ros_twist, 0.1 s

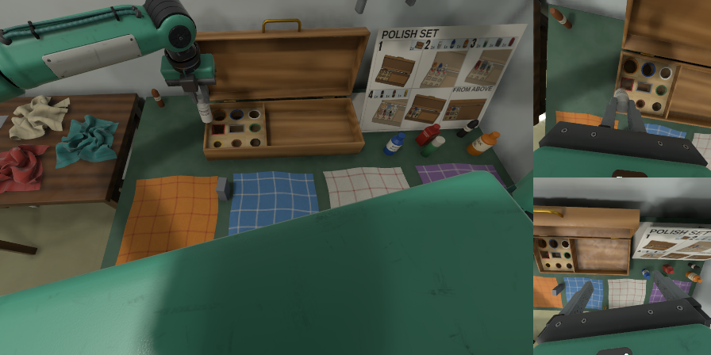R 585 -406 1154, 0 0 -100, 0 -100 0, 110. L 616 29 969, 16 -3 -99, -20 -98 0, 20. Base. Head -15 62. Camera 118 -18 1407, 45 -12 -89, -26 -97 0

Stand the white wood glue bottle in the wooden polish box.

right_twist: {linear: {x: 0.000, y: 0.000, z: 0.000}, angular: {x: 0.00, y: 0.00, z: 0.00}}
right_gripper: {position: 0.110}
left_twist: {linear: {x: 0.064, y: -0.201, z: 0.008}, angular: {x: 0.00, y: 0.00, z: 0.00}}
left_gripper: {position: 0.000}
cmd_vel: {linear: {x: 0.000, y: 0.000}, angular: {z: 0.00}}
head: {pan: 0.00, tilt: 0.00}
